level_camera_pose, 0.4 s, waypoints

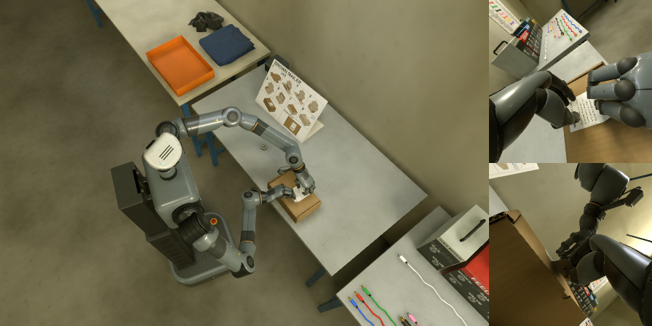R 188 1534 626, 82 56 -10, 56 -74 38, 0, tips 17 40 122, 24 52 125, 6 53 124, -14 59 121. L 245 1522 655, -2 100 0, -69 -1 72, 24, tips 17 -27 124, 25 -67 125, 6 -67 125, -14 -67 121. Base. Camera 2438, -3 88 47, 100 3 0
R547883406582556490556426538000t500500500i500500500m500500500r500500500 L561881414498600500431499572024t500500500i500500500m500500500r500500500 B500500500

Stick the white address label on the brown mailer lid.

R547883406582556490555426538000t502515494i499490496m500495497 L562883413499600501431499573024m500499501
